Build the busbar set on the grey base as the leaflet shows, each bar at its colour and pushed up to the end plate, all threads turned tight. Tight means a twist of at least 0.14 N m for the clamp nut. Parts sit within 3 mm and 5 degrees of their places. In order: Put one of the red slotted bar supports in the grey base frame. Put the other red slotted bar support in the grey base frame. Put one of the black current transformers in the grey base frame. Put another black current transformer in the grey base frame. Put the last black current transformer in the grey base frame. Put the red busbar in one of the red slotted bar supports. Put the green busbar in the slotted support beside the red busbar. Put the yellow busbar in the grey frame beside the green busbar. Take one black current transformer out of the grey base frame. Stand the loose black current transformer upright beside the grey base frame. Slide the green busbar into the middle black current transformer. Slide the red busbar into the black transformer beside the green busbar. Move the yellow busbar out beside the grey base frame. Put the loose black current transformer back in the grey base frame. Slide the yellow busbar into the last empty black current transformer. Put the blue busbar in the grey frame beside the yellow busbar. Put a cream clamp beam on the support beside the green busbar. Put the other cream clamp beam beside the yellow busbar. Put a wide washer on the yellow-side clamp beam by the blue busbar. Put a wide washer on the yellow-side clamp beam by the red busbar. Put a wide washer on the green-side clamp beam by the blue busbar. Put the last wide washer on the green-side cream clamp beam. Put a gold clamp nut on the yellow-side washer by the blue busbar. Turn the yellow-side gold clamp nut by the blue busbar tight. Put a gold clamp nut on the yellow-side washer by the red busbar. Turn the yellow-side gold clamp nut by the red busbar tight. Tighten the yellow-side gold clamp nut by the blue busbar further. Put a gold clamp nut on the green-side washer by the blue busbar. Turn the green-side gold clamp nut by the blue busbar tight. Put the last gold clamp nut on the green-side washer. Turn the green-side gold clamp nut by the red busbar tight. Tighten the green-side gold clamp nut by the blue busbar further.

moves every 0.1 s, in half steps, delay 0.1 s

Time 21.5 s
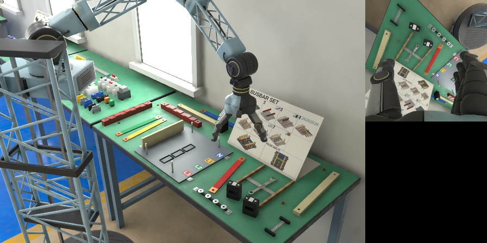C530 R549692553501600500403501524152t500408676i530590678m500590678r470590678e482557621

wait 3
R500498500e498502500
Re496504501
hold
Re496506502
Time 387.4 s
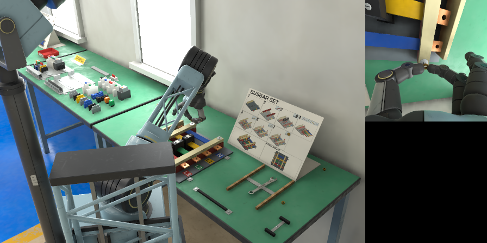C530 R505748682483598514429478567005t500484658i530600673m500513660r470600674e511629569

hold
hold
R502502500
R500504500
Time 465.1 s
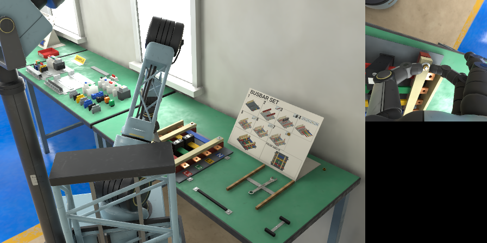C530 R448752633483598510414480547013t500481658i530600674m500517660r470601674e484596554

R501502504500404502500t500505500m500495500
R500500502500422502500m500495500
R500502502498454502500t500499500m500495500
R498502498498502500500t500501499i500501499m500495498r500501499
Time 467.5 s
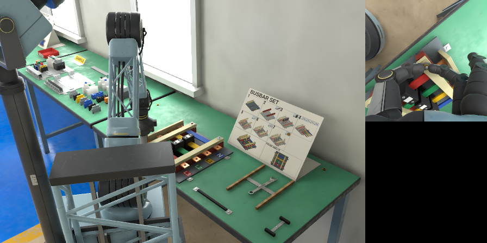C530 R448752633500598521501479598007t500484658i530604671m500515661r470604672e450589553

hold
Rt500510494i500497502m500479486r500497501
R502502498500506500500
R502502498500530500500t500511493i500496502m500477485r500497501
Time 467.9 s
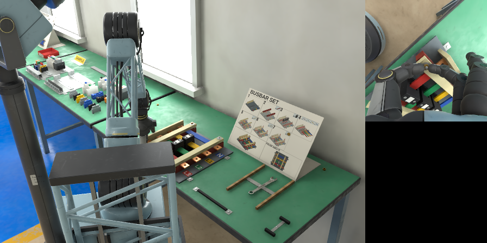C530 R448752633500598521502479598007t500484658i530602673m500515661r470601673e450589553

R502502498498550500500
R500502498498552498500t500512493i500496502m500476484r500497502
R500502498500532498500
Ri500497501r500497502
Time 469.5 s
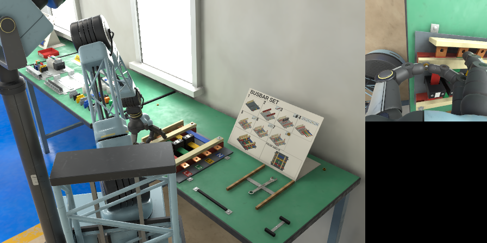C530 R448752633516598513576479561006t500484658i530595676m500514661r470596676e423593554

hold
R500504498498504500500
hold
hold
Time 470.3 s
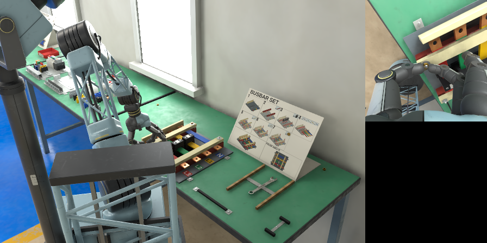C530 R448752633520598504596480519007t500484658i530594677m500514661r470595676e412598555

hold
hold
R500504498498504500500t500506497m500487492
R500504498498500500500t500499500m500499500
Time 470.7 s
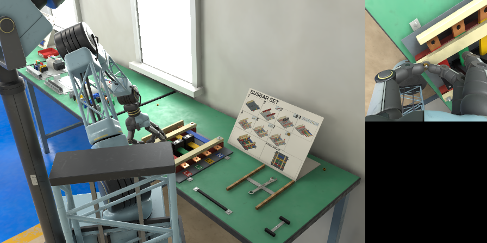C530 R448752633520598503597479514007t500484658i530594677m500514661r470595676e409600556

R500504498500462500500m500501500
R499504496500422500500t500499500
R499502496500408500500t500498500m500501500
R500502498500412500500m500502500
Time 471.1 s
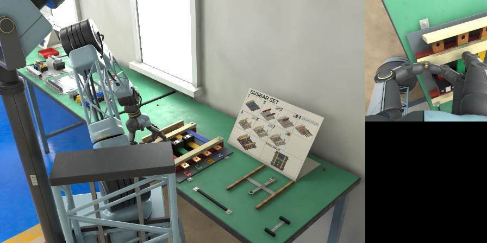C530 R448752633518598510586479547009t500483658i530594677m500515661r470595676e415597555

R500500500498418502500t500498500m500503500
R500500500498426502500t500498500
R502500500500434502500
R500502498500436502500
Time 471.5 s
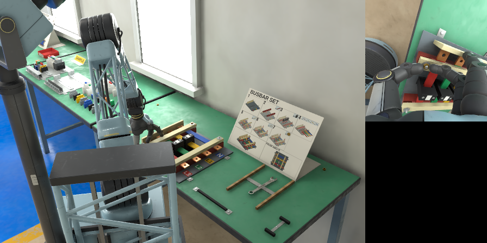C530 R448752633510598518545479587013t500481657i530596676m500518661r470595676e431591553

R502500500500438502500
R504498501500440502500t500499501
R502500500498442502500
R502500500498442502500i500502499r500502499
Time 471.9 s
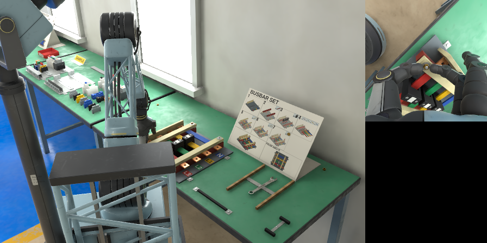C530 R448752633500598521496479598014t500480658i530595677m500518661r470595676e451589553

R502500500500442502500r500502499
R502500500500442502500
R502500502500440502500
R502500502500434502500i500510495r500510495
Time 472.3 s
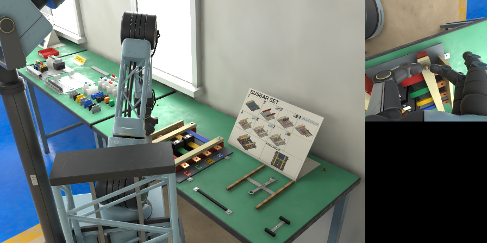C530 R448752633492598519459480589015t500480658i530596676m500518661r470596675e463590553

R502500502500430502500t500501500i500517490m500499500r500519489
R502500502500426500500i500516490
R502502502498416500500i500515490r500514491
R502500502498408502500t500502500i500514489m500497499r500513490
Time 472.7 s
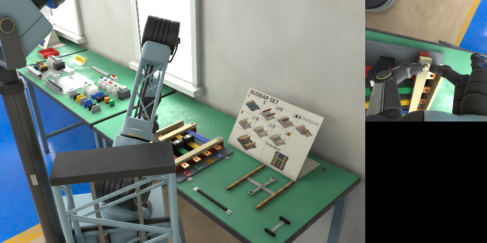C530 R448752633484598512419480555013t500481658i530612667m500518661r470614666e480595554

R502500504500404502500t500505500i500510492m500494499
R501500504500408502500
R498502502500438500500t500504500m500495500
Rt500500499m500499499
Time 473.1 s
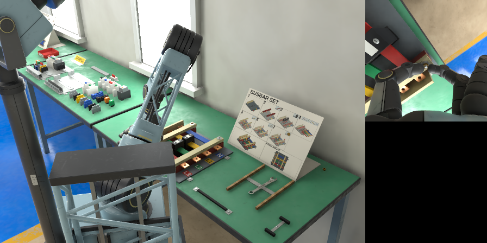C530 R448752633480598499402480492007t500483659i530624658m500514661r470624658e497605557

R498500498498528500500t500504496i500499501m500490494r500499501
R498502496498572500500t500510493i500495504m500482488r500495504
R498500496500592500500t500514492i500491508m500477485r500491507
R498500496500594500500r500492506
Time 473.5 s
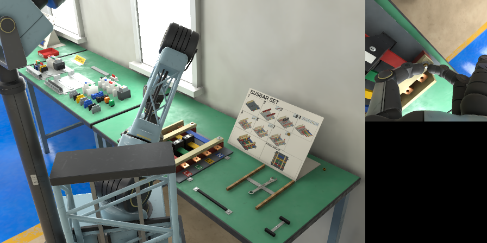C530 R448752633480598504404480520006t500484657i530621660m500513660r470621661e495603557

R498500496500590500500t500514492i500492506m500477485r500492506
R498502498500584500500i500492506m500476484r500492505
R498502498500578498500i500492505r500492505
R498502498500570498500i500493505r500492505
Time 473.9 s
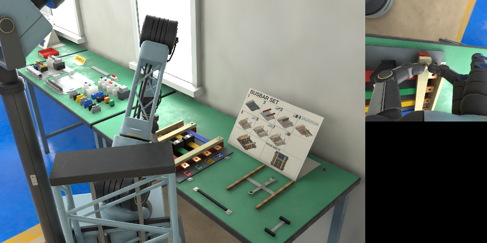C530 R448752633486598515435479573007t500483658i530611668m500514661r470610668e479594554

R498502498500564498500r500492505
R500502500500544500500i500496502r500492505
Ri500501499r500493504
R502502500500504500500i500501499m500476483
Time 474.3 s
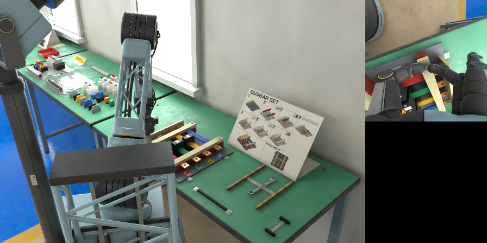C530 R448752633493598519468479592006t500484658i530605672m500513661r470600674e463590553

Ri500497501
hold
Ri500495502r500499500
R502502500500518500500i500495503
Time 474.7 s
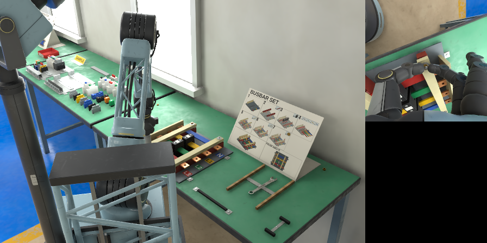C530 R448752633493598519469480593006t500484658i530601673m500513661r470597676e463590553

R502502498500544498500i500494503r500499500
R500502498500556498500r500498501
R500502498500542500500
R502502498
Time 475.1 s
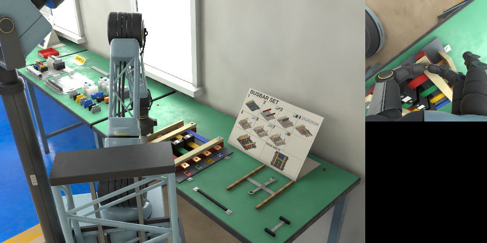C530 R448752633499598520497480598006t500484658i530596676m500514661r470596676e453589553

R504502498500504498500
hold
hold
R502502498500526500500
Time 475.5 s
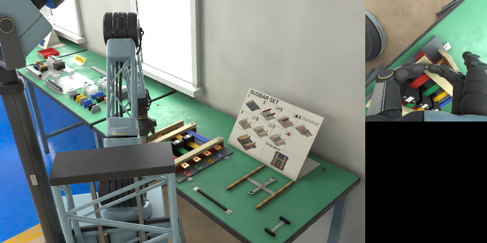C530 R448752633501598521501479598006t500484658i530596676m500514661r470595676e450589553

R502504498500552500500
R500504498500558500500
R500502498500538500500
Rt500513492i500499500m500474481
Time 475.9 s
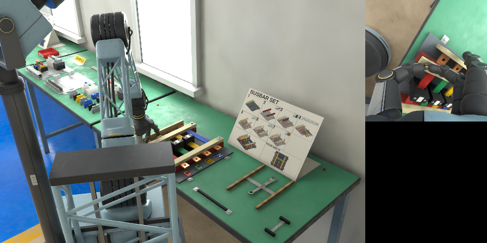C530 R448752633506598520532479593007t500484658i530596676m500515662r470595677e440590553

hold
hold
R502504498498530500500
R502504498498556500500
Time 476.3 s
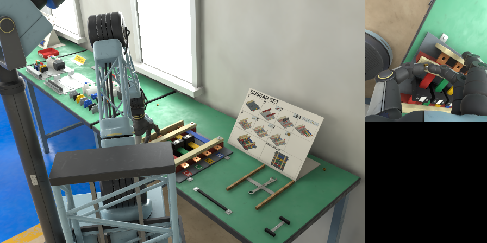C530 R448752633508598519542480589007t500484658i530594676m500515661r470595677e435590553

R500504498500558498500
R502504498500534498500
hold
Rt500512493m500474481
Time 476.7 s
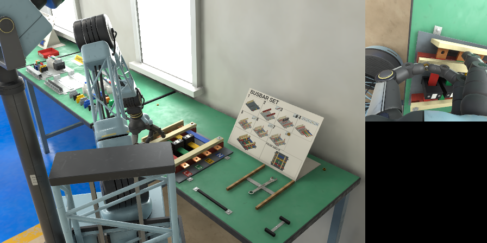C530 R448752634513598516564480574006t500485658i530595676m500514661r470595677e426592553

hold
R501504496500510500500e494504501
R502504498500544500500e464514505
R500504498500566498500
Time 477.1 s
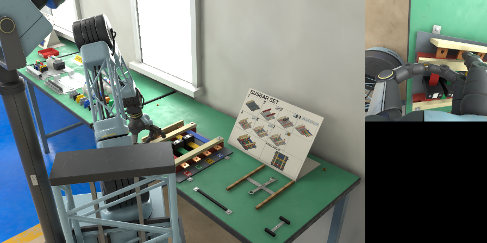C530 R448752634514598515569480569006t500485658i530595676m500514661r470595677e426592553

R498504498500546498500
hold
hold
R500504498500508500500
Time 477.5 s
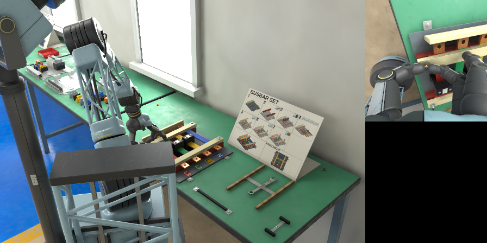C530 R448752634518598510585479548006t500484658i530595676m500514661r470595677e418595554

R500504498498540500500
R500504498498568500500
R498504498500552498500
R498504498500520498500
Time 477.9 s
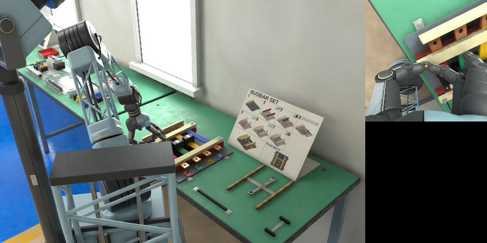C530 R448752634520598504596480519007t500484658i530595676m500514661r470595677e412598555

hold
hold
R500504498500498500500t500506497m500485491
R500504498500496500500t500499500m500499500
R500504498500496500500m500501500
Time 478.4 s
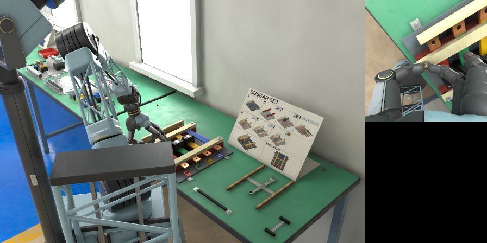C530 R448751633520598504597480516007t500484658i530595676m500514661r470595677e410599556

Rt500499500
Rt500499500m500502500
R498502498t500498500
Rt500497500m500504500
